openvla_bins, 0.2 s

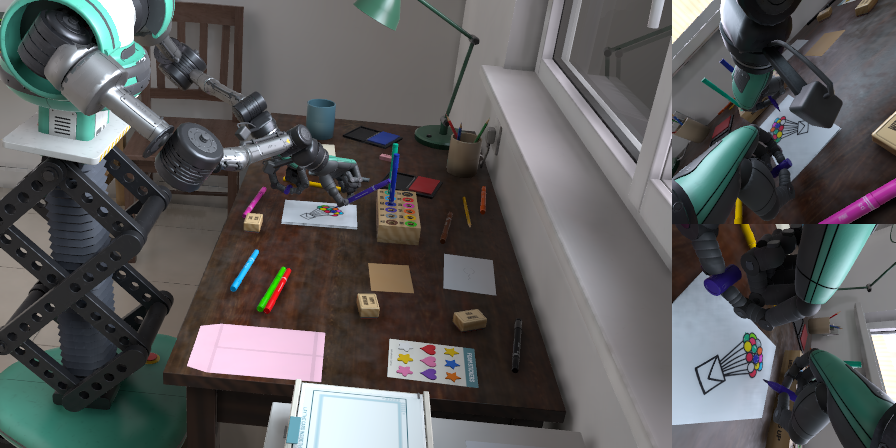R 34 -43 1756, 49 86 15, 39 -37 84, 0, tips 17 36 105, 19 56 108, 7 45 62, -10 43 56, -22 42 51. L -114 -71 1819, -7 89 45, -97 -16 18, 1, tips 17 -36 106, 18 -58 107, 7 -46 62, -10 -43 56, -22 -41 51. Base. Camera 780, 8 -89 -44

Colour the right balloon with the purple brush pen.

128 132 129 128 128 128 0 128 128 128 128 128 128 128 128 128 128 128 128 128 128 128 128 132 130 128 128 128 0 129 129 129 128 128 128 128 128 128 128 128 128 128 128 128 128 128 128
